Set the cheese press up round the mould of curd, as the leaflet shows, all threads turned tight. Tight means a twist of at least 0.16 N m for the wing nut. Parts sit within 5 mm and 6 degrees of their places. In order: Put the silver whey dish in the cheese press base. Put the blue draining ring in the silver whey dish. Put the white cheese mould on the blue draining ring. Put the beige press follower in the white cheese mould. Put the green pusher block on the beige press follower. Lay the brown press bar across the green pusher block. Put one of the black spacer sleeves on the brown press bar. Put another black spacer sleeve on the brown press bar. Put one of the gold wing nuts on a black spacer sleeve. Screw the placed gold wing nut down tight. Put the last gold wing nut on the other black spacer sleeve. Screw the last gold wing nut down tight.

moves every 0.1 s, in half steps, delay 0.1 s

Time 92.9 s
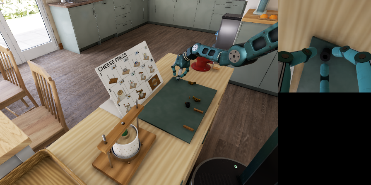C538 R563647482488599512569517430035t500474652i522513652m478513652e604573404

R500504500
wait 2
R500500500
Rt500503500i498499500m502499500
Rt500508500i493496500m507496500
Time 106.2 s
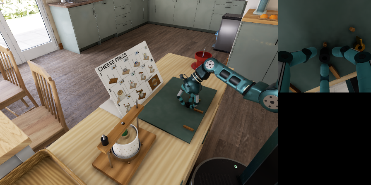C538 R564648414500600500599500489035t500474652i522513652m477513652e620593359

hold
R500500500500500500500
hold
Rt500501500i498499500m502499500
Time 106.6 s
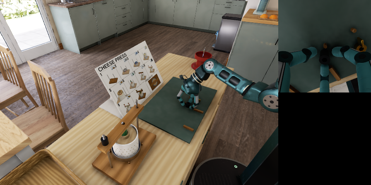C538 R564649414500600499599500489035t500474652i522513652m477513652e619593359

Rt500507500i493496500m507496500
Rt500511500i490494500m510494500
Rt500506500i496498500m504498500
Rt500503499i495497498m505497498
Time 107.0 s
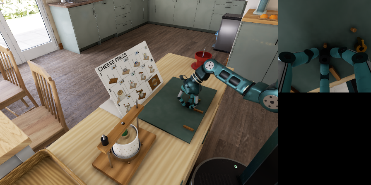C538 R564649414500600500599500489023t500480652i517510652m483510653e620593359

Rt500506497i490494495m510494495
R500496500t500509496i486492493m514492493
R498486500t500509496i488493494m512493494
R498472500
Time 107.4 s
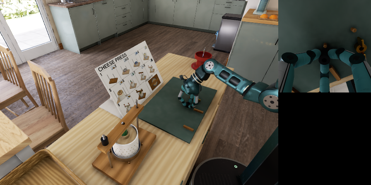C538 R564649414500600500599500489017t500482652i514508652m486508652e620593359

R500464500
R502460500
R500468500
R500478500
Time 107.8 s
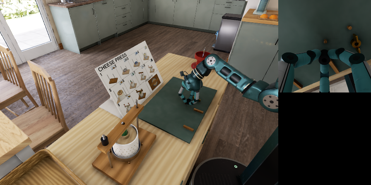C538 R564642414500600500599500489016t500483651i514508652m486508652e619593359

R500488500
hold
hold
hold
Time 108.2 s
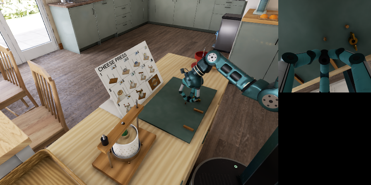C538 R564639414500600500599500489016t500483651i514508652m486508652e619593359

R486484491500498500500
R469464480500496500500
R451450467500492500500
R438444457500490500500
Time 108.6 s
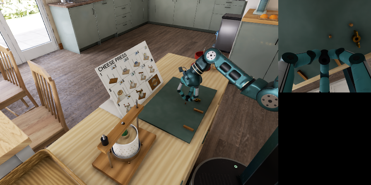C538 R560634411500600500600500491016t500483651i514508652m486508652e618592360

R431440452500490500500
R427440451498488500500
R424442448498488500500
R424444448498488500500
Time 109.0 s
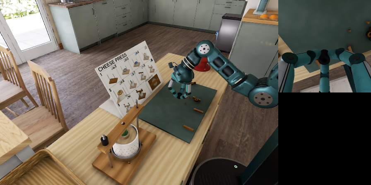C538 R545622401500600500600500500016t500483651i514508652m486508652e611591363

R424446448500488502500
R425446450500488502500
R425446450498490500500
R425444450498490500500i489492494m511492494
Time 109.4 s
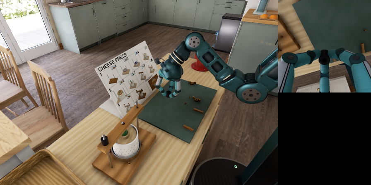C538 R529610391500600500600500508016t500483651i514508652m486508652e599588366

R424444448498488502500i489492494m511492494
R424446448500488502500i489492494m511492494
R424448448500490500500i489492494m511492494
R425448450500490500500i490492494m510492494
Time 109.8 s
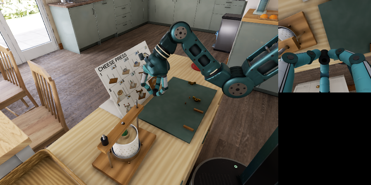C538 R513599380500600500599500516016t500483651i514508652m486508652e583581366

R432456454498490502500i490492494m510492494
R441464459498492502500i490492494m510492494
R457476470500494500500i490492494m510492494
R472486481500496500500i490492494m510492494
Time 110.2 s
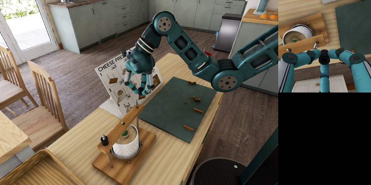C538 R501591371500600499598501522016t500483651i514508652m486508652e570573364

R482494489t500509496i490492494m510492494
R489494494498498502500i490492494m510492494
Ri490492494m510492494
R500500500i490492494m510492494
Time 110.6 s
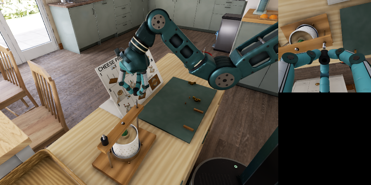C538 R496588368499600499597501524016t500483651i514508652m486508652e566569363

Ri490492494m510492494
Ri490492494m510492494
R500502500i490492494m510492494
R500512500502500500500i490492494m510492494
R500522500i490492494m510492494
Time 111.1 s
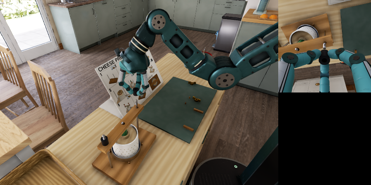C538 R496589368499600499597501524016t500483651i514508652m486508652e566570363

R500526498i490492494m510492494
R500522500i490492494m510492494
R500520500i490492494m510492494
R500522500i490491494m510492494
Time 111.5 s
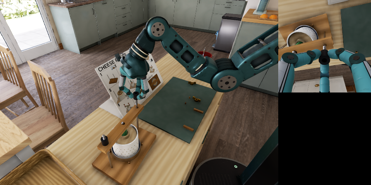C538 R496594368499600500597501524016t500483651i514508652m486508652e568571362

R500530500i490491494m510492494
R500536500i490491494m510492494
R500538500i490491494m510491494
R500536500i490491494m510491494
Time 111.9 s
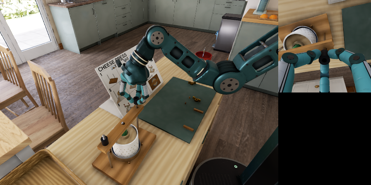C538 R496600368499600500597501524016t500483651i514508652m486508652e570573362

R500528500i490491494m510491494
R500516500i490491494m510491494
R500508500i490491494m510491494
Ri490491494m510491494
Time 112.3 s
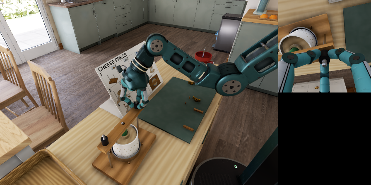C538 R496606368499600500597501524016t500483651i514508652m486508652e572575361

Ri490491494m510491494
Ri490491494m510491494
Rt500507497i493493496m507493496
Rt500502499i497498499m503498499
Rt500499500i501500500m499500500
Rt500499500
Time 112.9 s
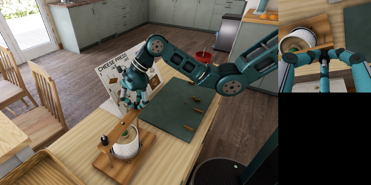C538 R496606368499600500597501524017t500483652i514508652m486508652e573575361

Rt500498500i501501500m499501500
Rt500498500i502501500m498501500
Rt500495500i505503500m495503500
Ri505503500m495503500
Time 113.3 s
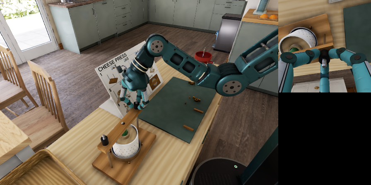C538 R496606368499600500597501524022t500480652i516509652m484509652e573575361

Rt500496500
hold
Ri501501500m499501500
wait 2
R500476502t500497500i503502500m497502500
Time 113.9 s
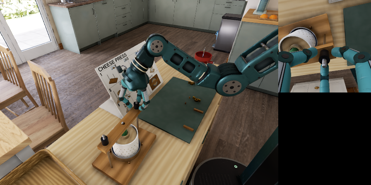C538 R496606368499600500597501524033t500475652i521512652m479512652e573575361

R503452504500502500500
R507440513500506500500
R515448524500510500500
R531466541500514500500
